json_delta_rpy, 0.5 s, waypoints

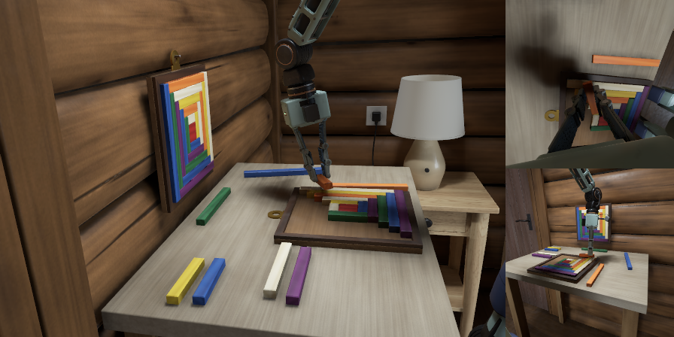R 476 -194 74, -20 0 -98, -90 -40 18, 19. Base. Camera 375 802 403, 24 -92 -30, -97 -24 -5

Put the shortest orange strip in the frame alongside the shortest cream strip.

{"arm": {"position": {"x": -8.9, "y": 75.6, "z": -2.4}, "rotation": {"roll": -4.6, "pitch": 3.0, "yaw": -18.9}, "grip": 0.10}, "base": {"forward": -0.1, "left": -0.1, "turn_left": 0.0}}
